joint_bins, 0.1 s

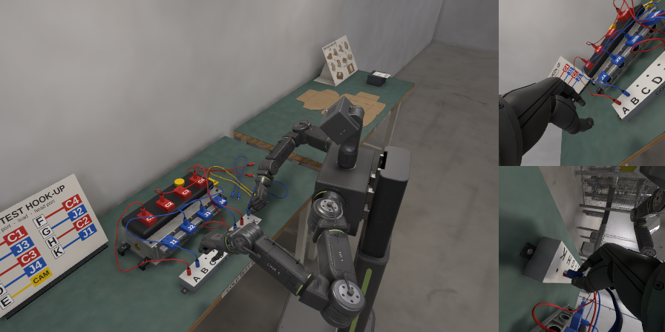R joints 74 45 -94 124 91 -24 -88, 399 37 89, 56 57 -60, -72 69 -1, 2, tips 15 30 105, 13 52 106, 6 38 53, -8 36 47, -18 35 43. L joints 99 116 -81 131 88 -53 -2, 380 430 235, 30 12 -95, -92 29 -25, 15, tips 12 -20 104, 13 -58 105, 5 -36 62, -8 -34 56, -18 -33 50. Torso joints 655. Base. Camera -22 1124 1137, 30 -76 -58, -93 -37 1

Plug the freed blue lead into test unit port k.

129 128 127 129 124 127 131 0 128 128 128 128 128 128 128 128 128 128 128 128 128 128 128 128 128 128 128 128 128 128 47 128 128 128 128 128 128 128 128 128 128 128 128 128 128 128 128 128 128 128
